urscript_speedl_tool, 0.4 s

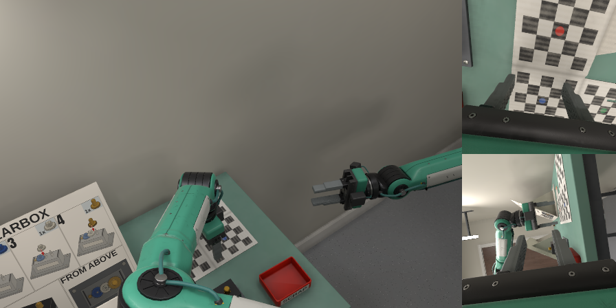R 165 789 668, -99 0 -16, 0 100 0, 40. L -120 839 569, 0 100 -1, -54 1 84, 72. Base. Camera 1681, -5 68 73, 100 8 0

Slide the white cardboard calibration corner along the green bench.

speedl(in_tool([0.000, -0.001, -0.003, 0.00, 0.00, 0.00]), a=5) # right
rq_move(162) # right
speedl(in_tool([-0.004, 0.010, 0.013, 0.00, 0.00, 0.00]), a=5) # left
rq_move(88) # left
set_base([0.000, 0.000, 0.000])
